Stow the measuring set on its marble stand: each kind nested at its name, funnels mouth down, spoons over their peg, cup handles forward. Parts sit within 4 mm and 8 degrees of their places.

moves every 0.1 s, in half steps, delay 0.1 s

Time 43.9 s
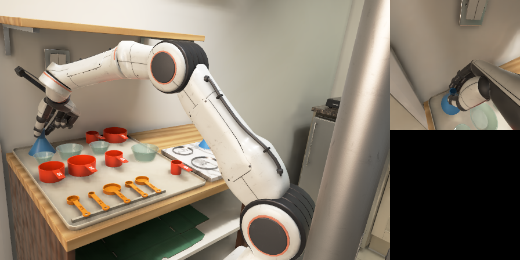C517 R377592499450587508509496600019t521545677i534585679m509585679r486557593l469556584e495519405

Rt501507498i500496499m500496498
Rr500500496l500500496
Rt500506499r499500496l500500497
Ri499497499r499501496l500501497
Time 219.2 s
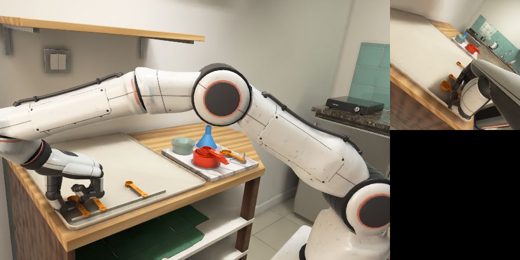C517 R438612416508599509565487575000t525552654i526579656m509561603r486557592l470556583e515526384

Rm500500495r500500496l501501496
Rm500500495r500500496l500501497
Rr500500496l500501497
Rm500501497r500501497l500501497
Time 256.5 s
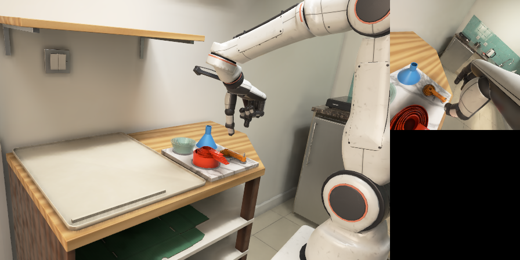C517 R547575504509599510567487573045t522521676i521612676m509562605r486557594l470556585e585483394

hold
hold
hold
hold
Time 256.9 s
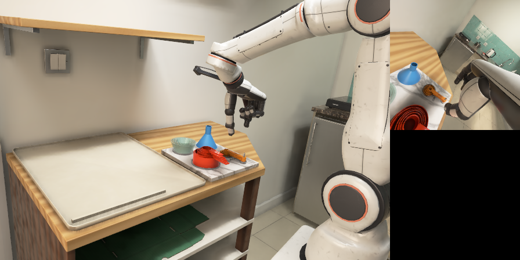C517 R547575504509599510567487573045t522521676i521612676m509562605r486557594l470556585e585483394

done
